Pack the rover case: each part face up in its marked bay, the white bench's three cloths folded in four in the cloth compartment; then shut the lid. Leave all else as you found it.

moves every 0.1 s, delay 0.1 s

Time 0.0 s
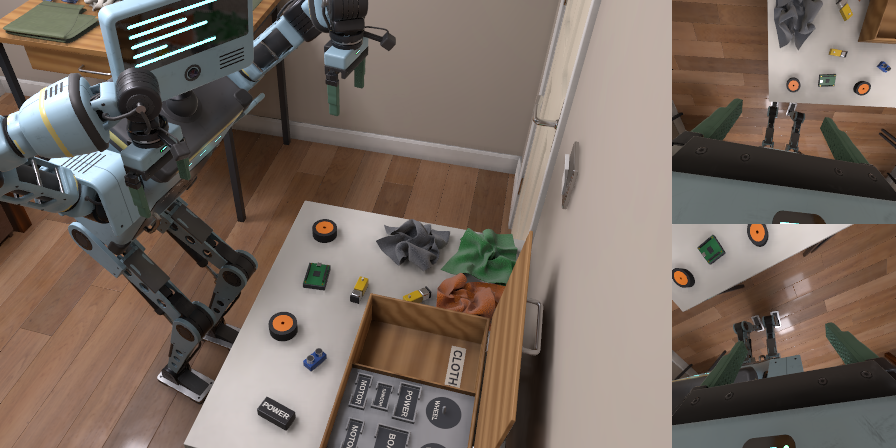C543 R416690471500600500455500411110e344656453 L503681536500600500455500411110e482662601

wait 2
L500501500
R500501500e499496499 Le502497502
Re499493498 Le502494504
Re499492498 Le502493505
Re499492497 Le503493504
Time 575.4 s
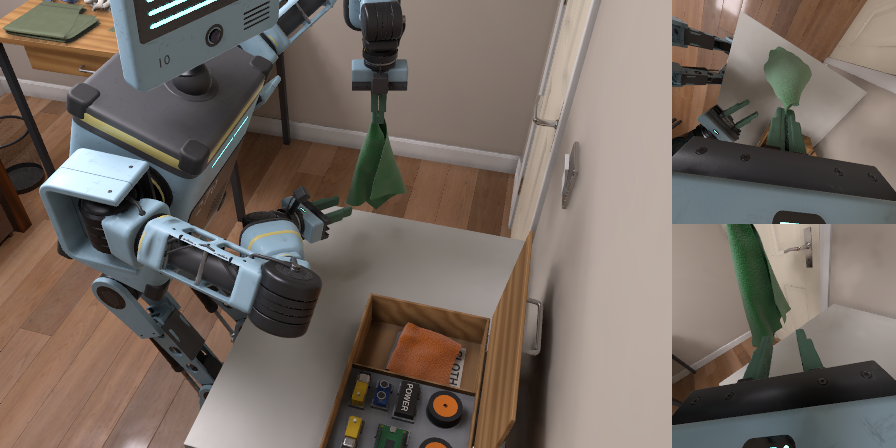C543 R501726504575523562563500423034e477683402 L519688526499600495600501498002e501637604

hold
hold
hold
hold
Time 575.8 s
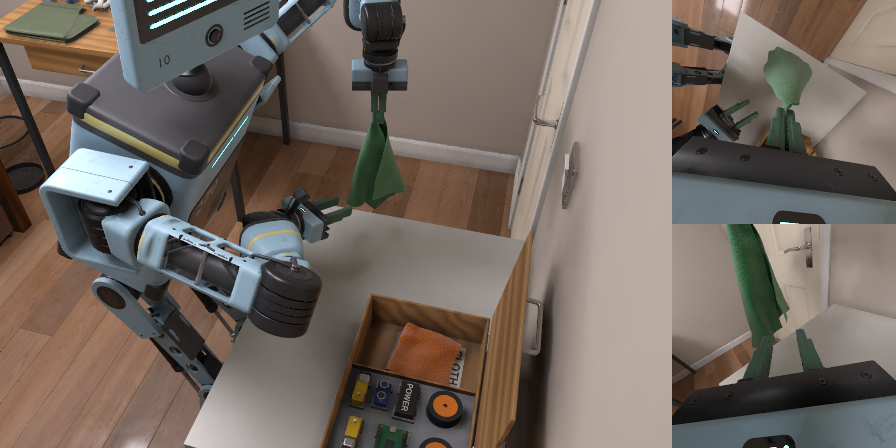C543 R501726504575523562563500423034e477683402 L519688526499600495600501498002e501637604

hold
hold
hold
hold
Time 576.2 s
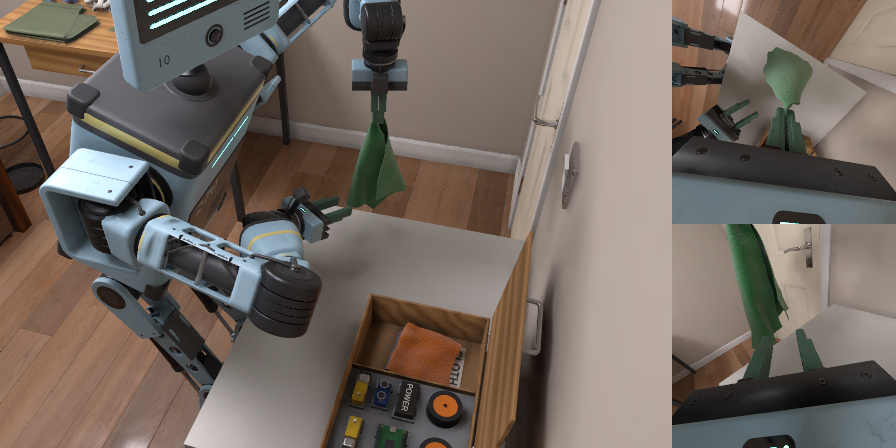C543 R501726504575523562563500423034e477683402 L519688526499600495600501498002e501637604

hold
hold
hold
hold
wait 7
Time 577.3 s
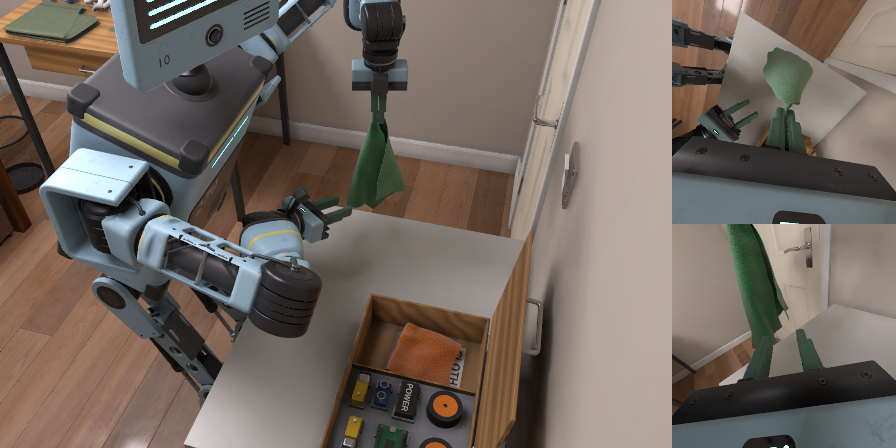C543 R501726504575523562563500423034e477683402 L519688526499600495600501498002e501637604

hold
hold
hold
hold
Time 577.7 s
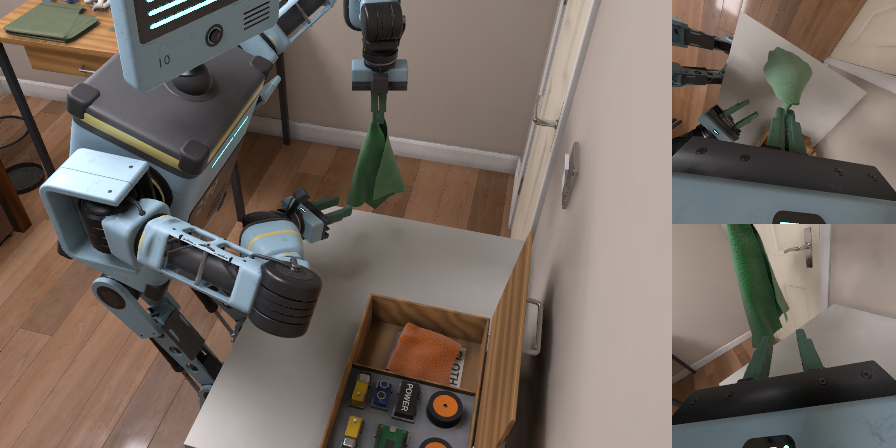C543 R501726504575523562563500423034e477683402 L519688526499600495600501498002e501637604

hold
hold
hold
hold
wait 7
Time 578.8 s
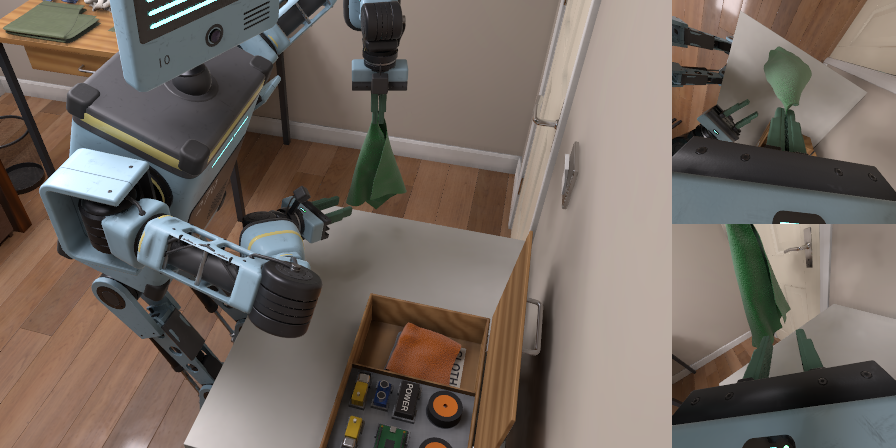C543 R501726504575523562563500423034e477683402 L519688526499600495600501498002e501637604

hold
hold
hold
hold
